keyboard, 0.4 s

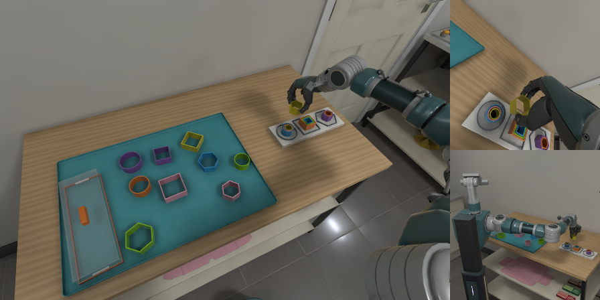R 272 557 618, 0 100 0, -45 0 89, 39, tips 15 18 124, 24 73 126, 6 72 126, -10 43 56, -22 42 51. Base. Camera 1493, 2 80 60, 100 -3 0

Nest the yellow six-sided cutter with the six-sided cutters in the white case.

> d91 f2 w23 x15
